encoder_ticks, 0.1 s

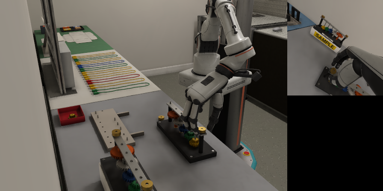R joints -48 43 66 -62 70 64, 651 483 925, 4 -1 -100, 95 -29 4, 39, tips 22 36 176, 34 96 178, 9 96 178, -14 57 93, -30 56 84. Torso joints 459. Base. Camera 1369 1073 1452, -56 -72 -40, -78 63 -3
1496,2542,2795,1347,2850,2781,39,22,36,176,34,96,178,9,96,178,-14,57,93,-30,56,84,459,0,0,2048

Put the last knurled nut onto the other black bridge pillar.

1498,2526,2793,1349,2865,2761,38,22,36,176,34,96,178,9,96,178,-14,57,93,-30,56,84,459,0,0,2048
